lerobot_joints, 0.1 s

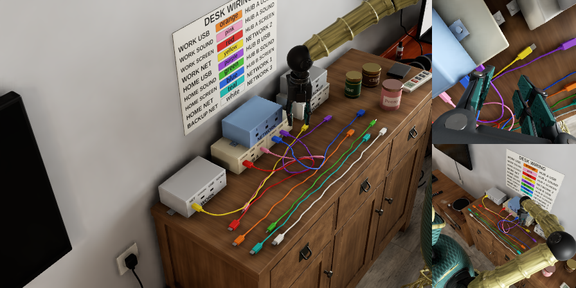R joints 131 27 48 106 -58 -64 107, 704 -78 96, 0 0 -100, -75 -66 0, 45. Torso joints 559. Camera -136 1241 1211, 54 -57 -62, -76 -65 -6
{"j1.pos": 131.0, "j2.pos": 27.3, "j3.pos": 48.0, "j4.pos": 106.5, "j5.pos": -57.5, "j6.pos": -64.1, "j7.pos": 106.8, "grip.pos": 40, "t1.pos": 558.8}

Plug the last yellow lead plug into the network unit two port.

{"j1.pos": 133.4, "j2.pos": 28.0, "j3.pos": 43.7, "j4.pos": 106.2, "j5.pos": -55.6, "j6.pos": -62.5, "j7.pos": 120.7, "grip.pos": 47, "t1.pos": 559.6}
